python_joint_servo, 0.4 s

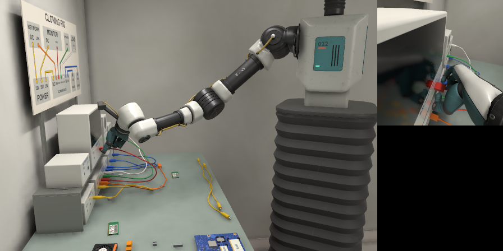R joints 18 42 57 -10 -84 142, 349 -735 140, 28 -47 -84, -83 -55 3, 18, tips 17 24 106, 17 71 107, 7 44 72, -10 41 62, -22 40 55. Torso joints 444. Base. Camera 1168 56 470, -87 -45 -21, -46 89 0
arm.servo_j([0.313, 0.735, 0.987, -0.168, -1.474, 2.471])
arm.gripper.move(0.018)
arm.move_thumb(0.017, 0.024, 0.106)
arm.move_index(0.017, 0.071, 0.107)
arm.move_middle(0.007, 0.044, 0.072)
arm.move_ring(-0.010, 0.041, 0.062)
arm.move_little(-0.022, 0.040, 0.055)
torso.move(0.444)
base.move(0.000, 0.000, 0.000)

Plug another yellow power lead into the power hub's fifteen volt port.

arm.servo_j([0.295, 0.742, 1.018, -0.156, -1.493, 2.474])
arm.move_thumb(0.016, 0.023, 0.107)
arm.move_index(0.017, 0.070, 0.108)
arm.move_middle(0.007, 0.043, 0.074)
arm.move_ring(-0.010, 0.041, 0.065)
arm.move_little(-0.021, 0.040, 0.059)
